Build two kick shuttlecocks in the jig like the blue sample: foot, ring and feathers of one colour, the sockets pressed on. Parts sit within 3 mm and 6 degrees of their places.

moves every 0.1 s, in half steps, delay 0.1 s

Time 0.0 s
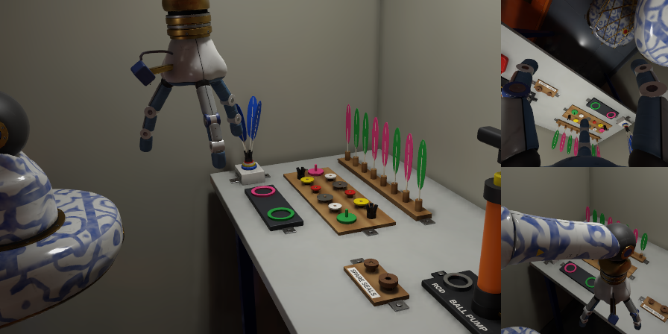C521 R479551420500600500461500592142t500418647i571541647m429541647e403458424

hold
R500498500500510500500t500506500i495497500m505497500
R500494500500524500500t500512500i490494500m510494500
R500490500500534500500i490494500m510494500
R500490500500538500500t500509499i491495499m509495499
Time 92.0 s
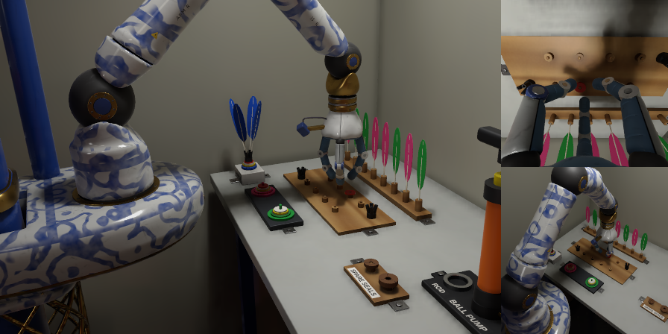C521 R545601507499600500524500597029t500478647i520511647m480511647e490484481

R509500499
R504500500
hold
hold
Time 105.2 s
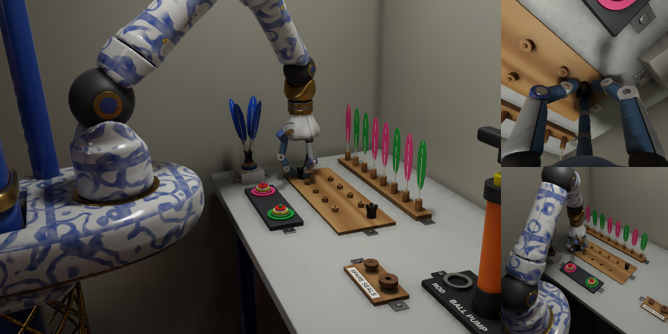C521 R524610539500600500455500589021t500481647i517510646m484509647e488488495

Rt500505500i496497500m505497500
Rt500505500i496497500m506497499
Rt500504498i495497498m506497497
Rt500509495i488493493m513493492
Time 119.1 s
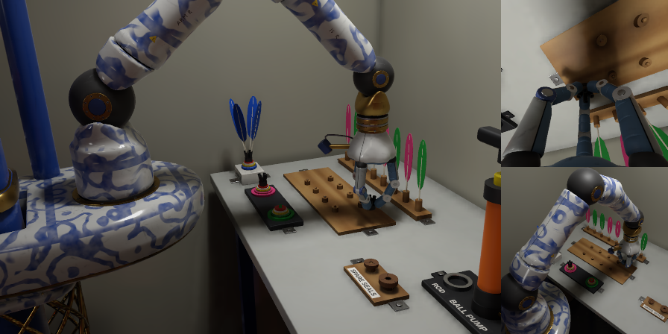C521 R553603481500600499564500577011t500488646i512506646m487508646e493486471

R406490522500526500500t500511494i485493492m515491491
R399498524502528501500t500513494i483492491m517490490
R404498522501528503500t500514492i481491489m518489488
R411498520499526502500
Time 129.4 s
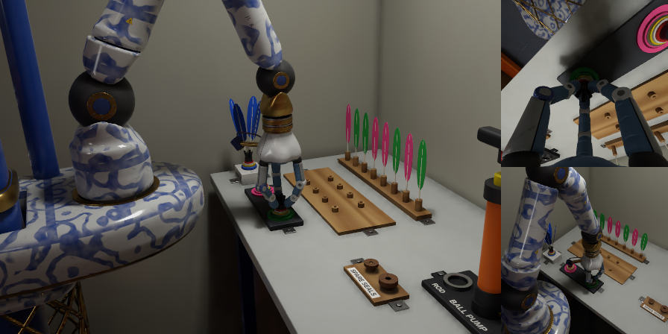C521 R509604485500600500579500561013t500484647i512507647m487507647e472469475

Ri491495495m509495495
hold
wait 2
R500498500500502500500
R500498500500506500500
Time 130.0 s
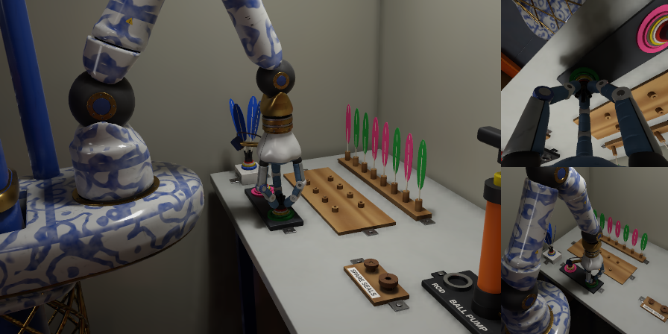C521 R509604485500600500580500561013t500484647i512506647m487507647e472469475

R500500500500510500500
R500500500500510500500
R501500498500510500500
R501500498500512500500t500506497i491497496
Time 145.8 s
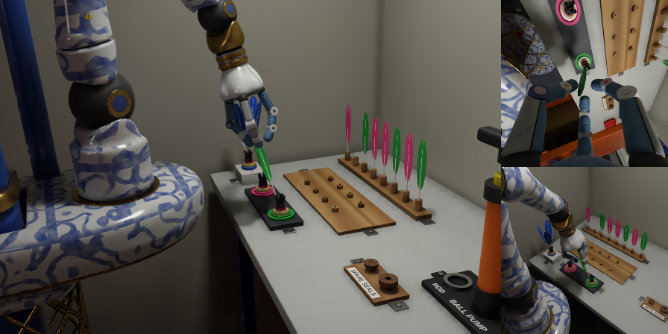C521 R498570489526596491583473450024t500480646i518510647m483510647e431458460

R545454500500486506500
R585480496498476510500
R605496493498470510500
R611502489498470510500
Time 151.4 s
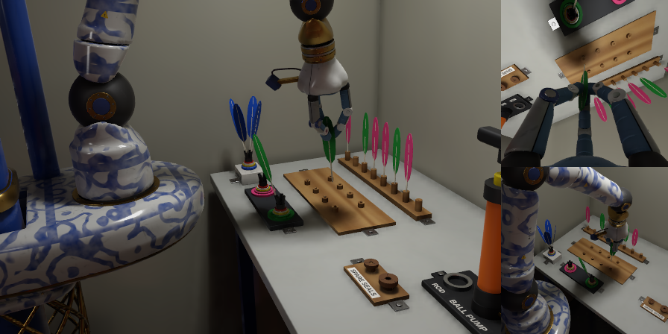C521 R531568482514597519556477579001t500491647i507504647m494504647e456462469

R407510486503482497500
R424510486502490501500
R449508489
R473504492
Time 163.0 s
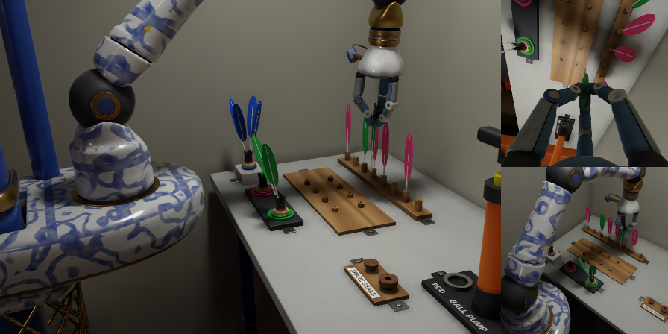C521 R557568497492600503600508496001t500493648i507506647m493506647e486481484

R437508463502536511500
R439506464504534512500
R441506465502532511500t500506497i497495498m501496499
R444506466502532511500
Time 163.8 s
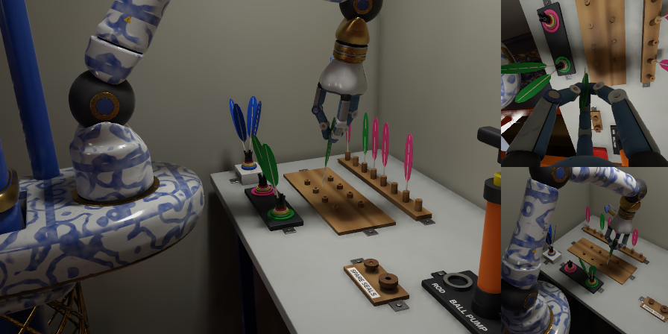C521 R535570485482597513587522455001t500493648i507506647m493506647e474471477

hold
R500498500
hold
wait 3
R489500496502500501500
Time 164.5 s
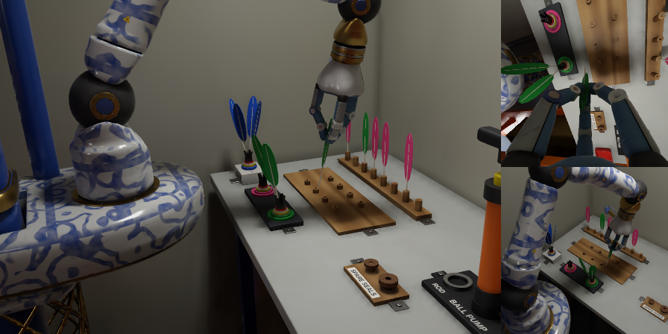C521 R534570484481597513586523454001t500493648i507506647m493506647e474471477

R477500493504502501500
R458500486504504501500
R444500483505504504500
R438500483505504504500
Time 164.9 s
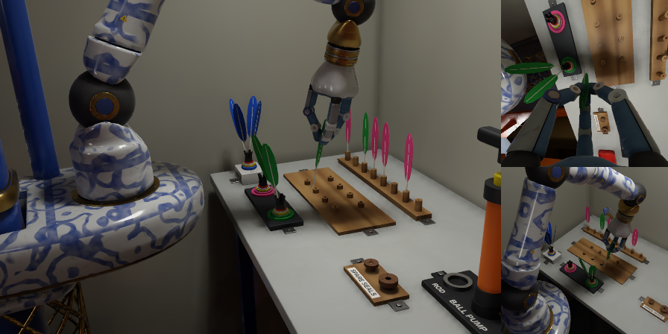C521 R529570483481597515585524453001t500493648i507506647m493506647e471469475

R442502484505504504500
R457508490
R478514496501500503500
R492512499501500503500
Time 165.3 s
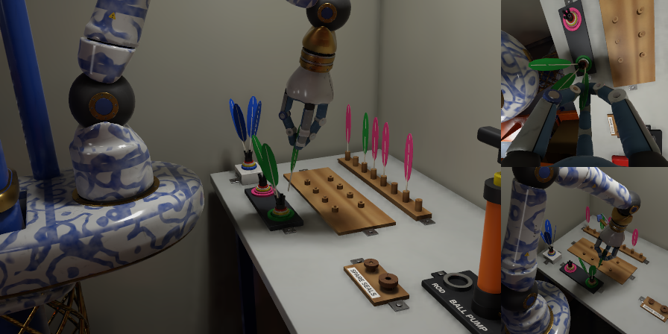C521 R517571479479596518583527452001t500493648i507506647m493506647e463465472

hold
R498500499
hold
hold
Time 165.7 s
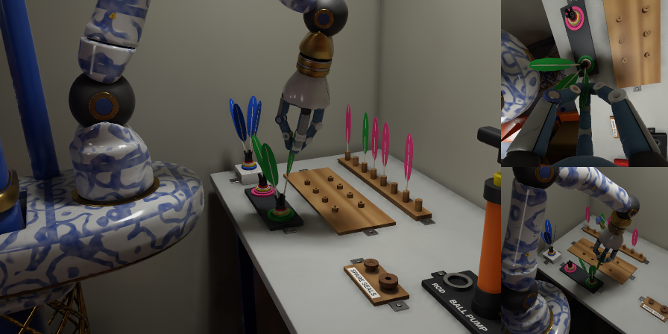C521 R516573479478596519583528452001t500493648i507506647m493506647e464465472

R500500500
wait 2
R499502497
R499504497
R499506497
hold
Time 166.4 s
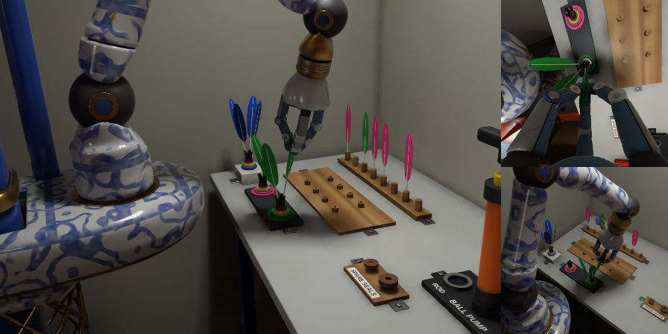C521 R516573479478596519583528452001t500493648i507506647m493506647e464465472

R500504500
R499504502
R499508502
R497510501
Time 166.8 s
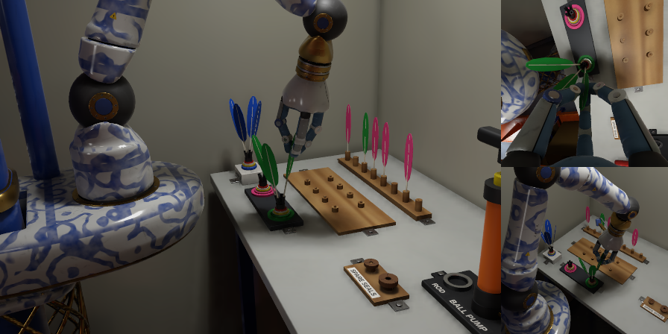C521 R516574479478596519583528452001t500493648i507506647m493506647e465466472

R497510501
R499510502
R499512502499500502500
R499510502
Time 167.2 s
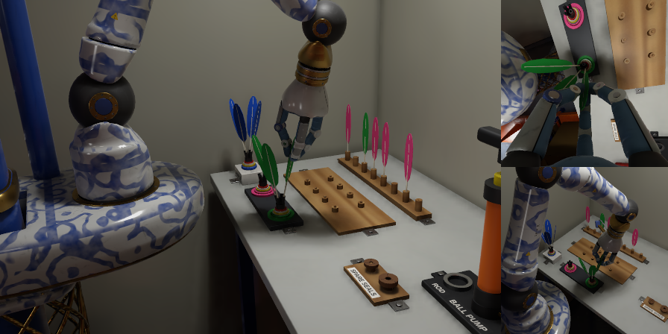C521 R516577479478596519583528452001t500493648i507506647m493506647e465466472

R499508502
hold
hold
hold
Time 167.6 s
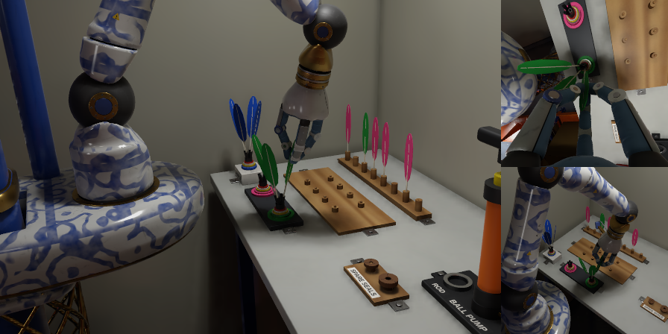C521 R516578479477596519583529452001t500493648i507505647m493506647e467467473

hold
Rt500503499i499498499m501498499
Rt500500499i499500500m501500500
Rt500499500i501500500m499501500
Rt500498500i502501500m498501500
Rt500498500i503501500m497501500
Rt500497500i503501500m497501500
R500500500t500492499i507503500m493503500
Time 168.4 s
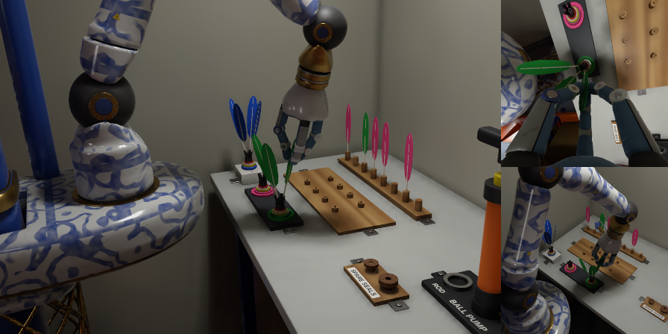C521 R516578480477596519583529452005t500490648i508507647m491507647e467467473

Rt500490499i509504500m491504500
Ri507503500m493503500
Rm496501500
hold
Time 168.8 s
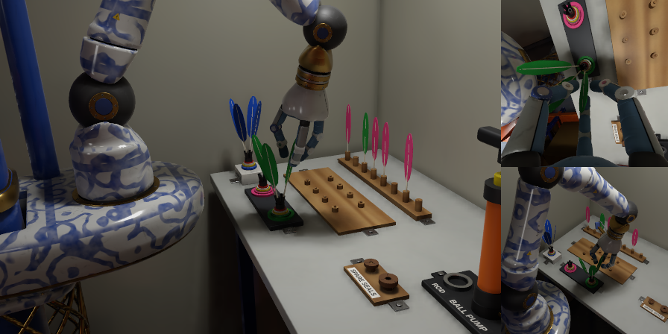C521 R516578480477596519583529452022t500481647i516510647m484510647e467467473

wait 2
R501500498
R503498499
R503498497
R506490496
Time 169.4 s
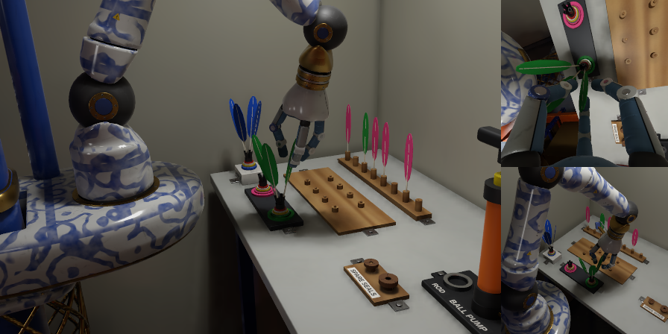C521 R516578479477596519583529452024t500480647i517510647m483510647e467467473

R509476493
R512456490
R515438489
R525436503498494499500
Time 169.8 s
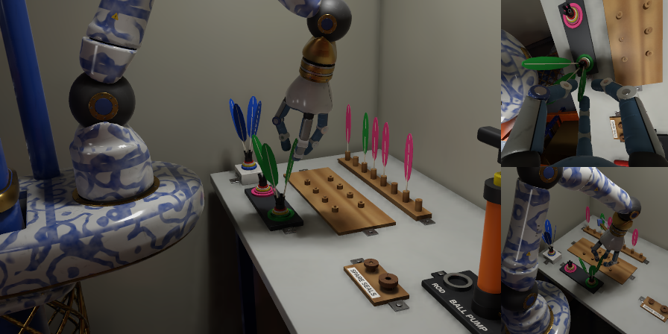C521 R518573478478596519583529452024t500480647i517510647m483510647e465466472

R538450529498486495500
R551474558498478493500
R556492577497472490500
R559502587496468488500
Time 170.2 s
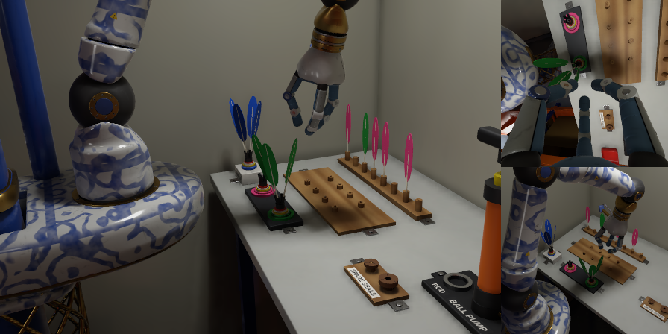C521 R525563483479597516588526459024t500480647i517510647m483510647e465466473

R560506591496468488500
R560506591498468489500
R560506589498468489500
R559506588499468487500
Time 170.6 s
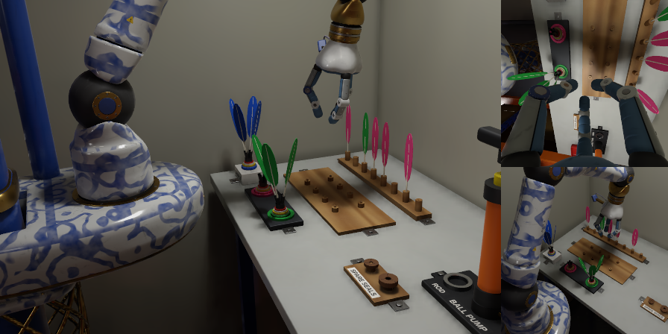C521 R537564502483598508596518480024t500480647i517510647m483510647e473472482

R560508589499470487500
R560508589497470486500
R560508589497468486500
R560506591499468487500
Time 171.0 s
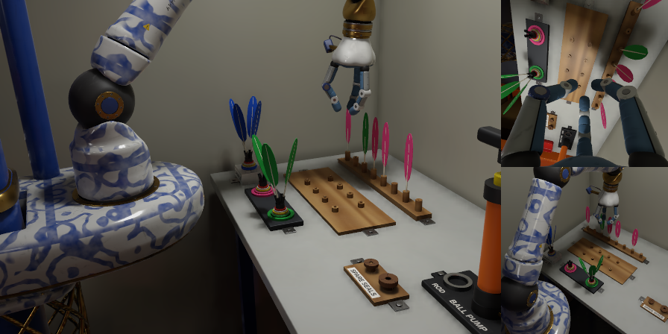C521 R550565520490599503600510502024t500480647i517510647m483510647e482481491

R560506589499468487500
R551522575498474489500
R533544549498482493500
R518562522500492496500
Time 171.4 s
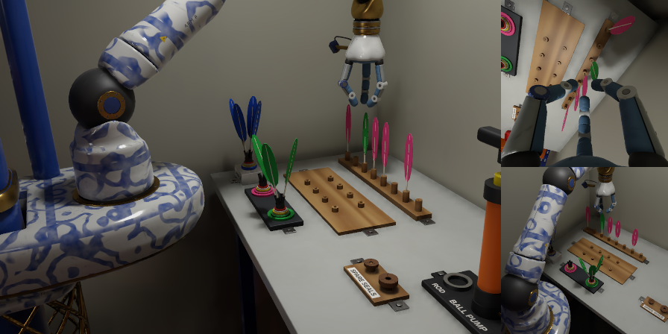C521 R561567538498600500597502523024t500480647i517510647m483510647e491495501

R506568507
R500560500
R500542500
R500524500
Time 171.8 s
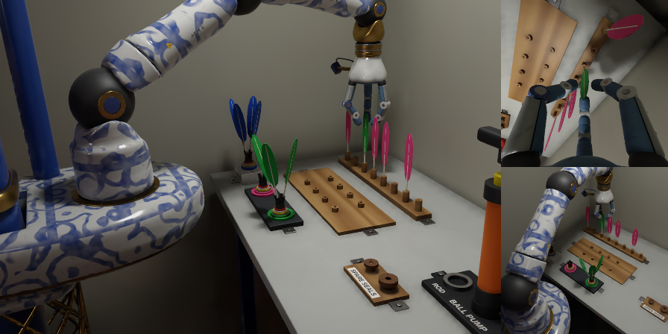C521 R563580541499600499596501527024t500480647i517510647m483510647e494501504

R500512500
hold
hold
hold
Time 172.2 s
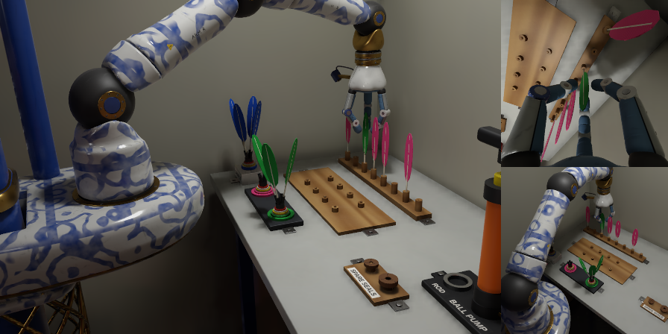C521 R564584541500600500596500527024t500480647i517510647m483510647e494502504

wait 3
Rt500506500i495496500m505497500
hold
Rt500506500i494497500m505497500
Rt500506499i494497499m506497499
Rt500506499i494497499m505497499
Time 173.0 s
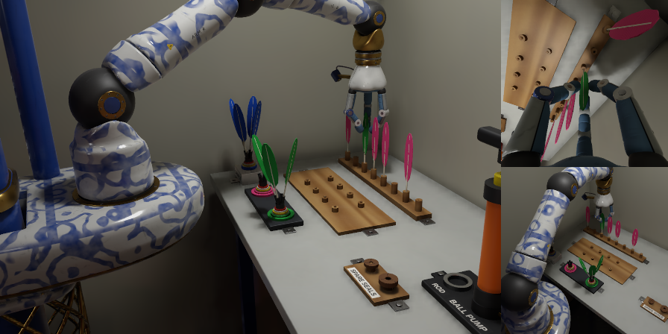C521 R564584541500600500596500527014t500485647i513507647m487508647e494502504

Rt500505500i494497500m505497500
Rt500504500i495497500m504497500
Rt500499500i497498500m504497500
Rt500501499i498498499m502499499
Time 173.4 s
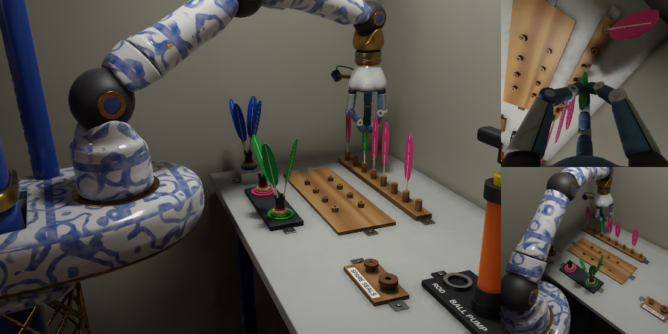C521 R564584541500600500596500527003t500490647i507505648m492505647e494502504

Rt500504498i496497497m504498497
R500498500
R500492500m504498498
R500480500t500503499
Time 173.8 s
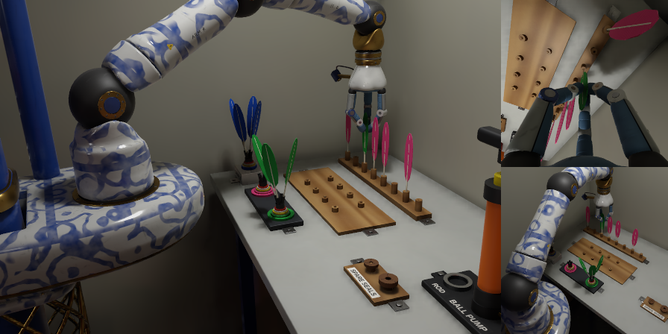C521 R564583541500600500596500527001t500491647i506504647m493505646e494502504

R500464500
R499446497500498500500
R497432497
R485434484499492502500
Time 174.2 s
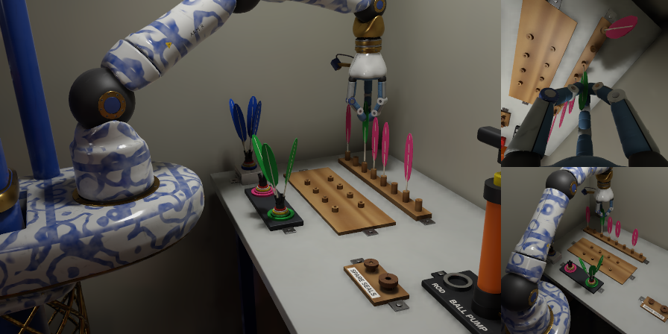C521 R564575541500600500596500528001t500491647i506504647m493505647e493500503

R463456462496480505500
R445478443493470506500
R436494433493466508500
R434502430492466510500
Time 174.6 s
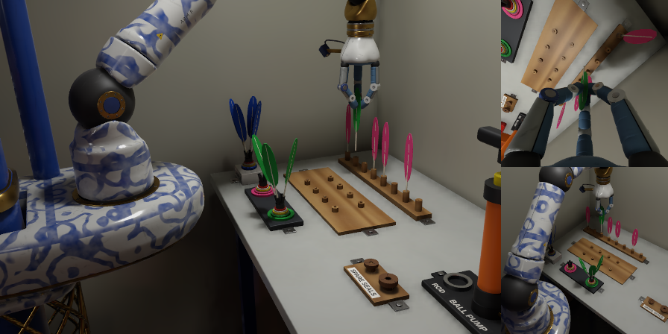C521 R555567533498600497591503542001t500491647i506504647m493505647e487489499

R435506428492464510500
R433506430492464510500
R433506430492464510500
R433506428492464510500
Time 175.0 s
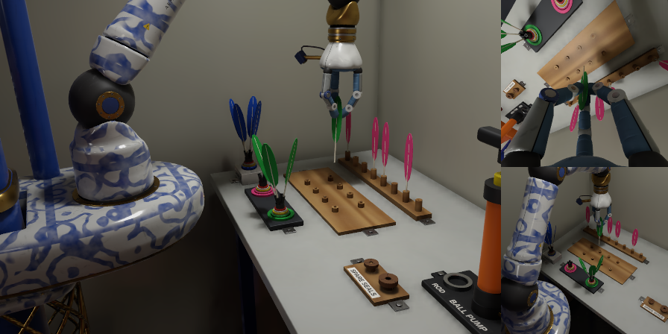C521 R541568518494599491577511563001t500491647i506504647m493505647e478478491

R433506428492464510500
R436506433493466508500
R440506439493468508500
R453506450493474508500
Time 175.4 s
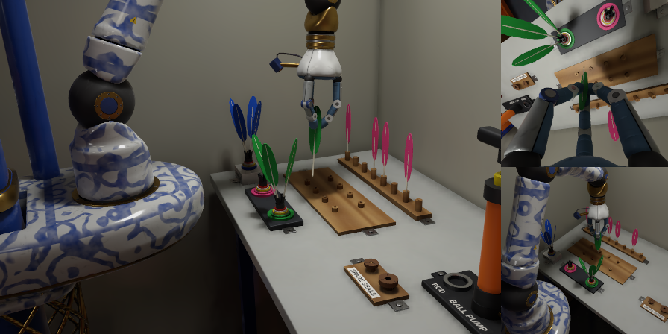C521 R528569503492598484558518580001t500491647i506504647m493505647e469470484

R470504467495484507500
R484502481497492503500
R493500491497496501500
hold
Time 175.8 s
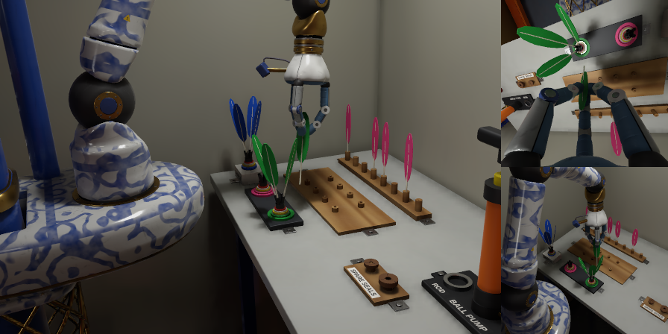C521 R522570496491598480548521585001t500491647i506504647m493505647e464467480

hold
R500500500
hold
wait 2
R491500496
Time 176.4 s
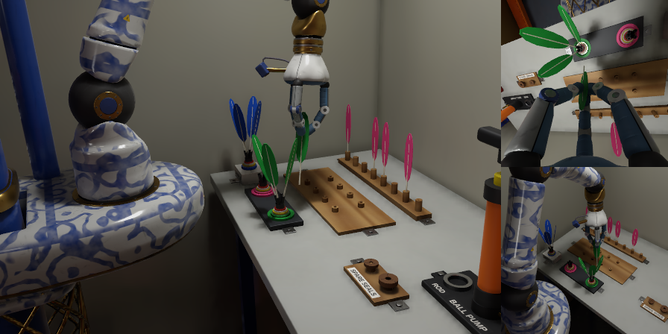C521 R522570496491598480548522585001t500491647i506504647m493505647e464467480

R479500494
R462500492
R454502491
R463506490
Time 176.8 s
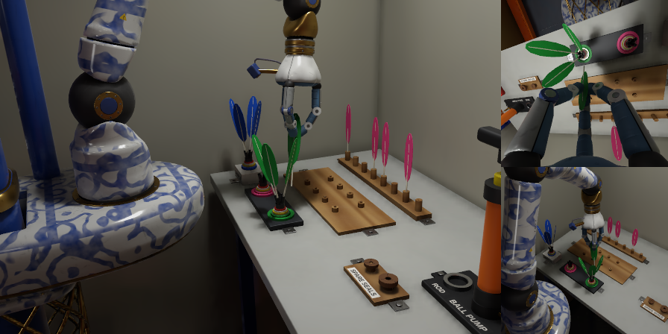C521 R517570495491598480548522585001t500491647i506504647m493505647e461465479

R481510493
R494510498
R498506499
R498502499
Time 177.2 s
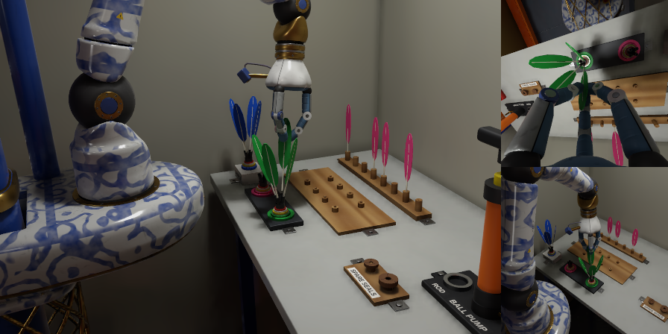C521 R513572494491598480548522585001t500491647i506504647m493505647e458464478

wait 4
R500502500
hold
R498504499
hold
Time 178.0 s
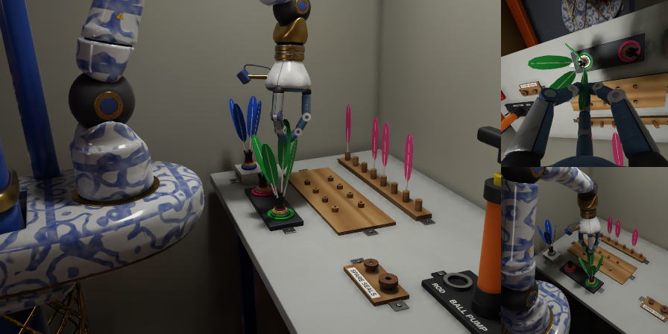C521 R513572494491598480548522585001t500491647i506504647m493505647e458464478

R501504498
R501506498
R499508497
R498508499
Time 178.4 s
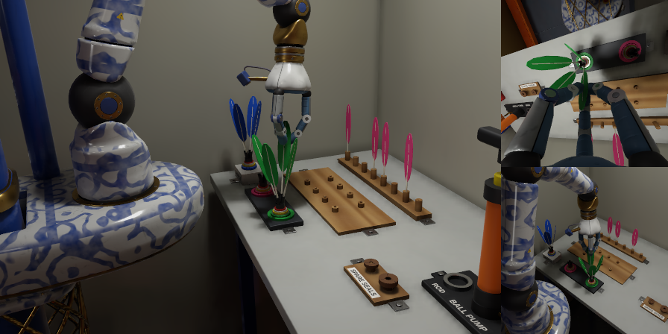C521 R513573493491598480548522585001t500491647i506504647m493505647e459464478

R498510499497500501500
R500512500
R500512500
R501510498
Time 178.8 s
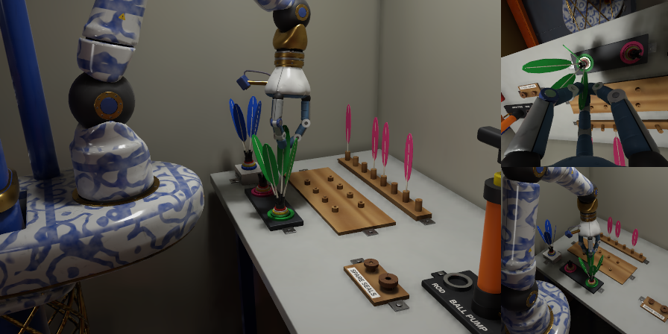C521 R512576493490597479548523585001t500491647i506504647m493505647e460465479

R501506498497500501500
R500504500
hold
hold
